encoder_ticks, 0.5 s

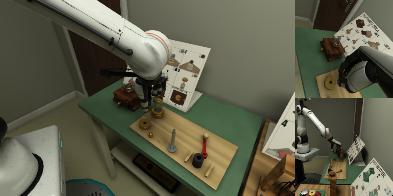R joints 9 4 122 31 59 -117, 519 63 117, 0 -1 -100, 46 89 -1, 14, tips 21 49 177, 34 84 178, 9 85 178, -14 58 85, -30 58 76. Torso joints 453. Base. Camera 330 -362 513, 33 72 -61, 90 -43 -2
2146,2098,3437,2401,2719,717,14,21,49,177,34,84,178,9,85,178,-14,58,85,-30,58,76,453,0,0,2048

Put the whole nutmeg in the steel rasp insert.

1948,2112,3395,2415,2663,845,0,22,58,174,33,80,177,9,81,176,-15,59,80,-30,59,73,453,0,0,2048
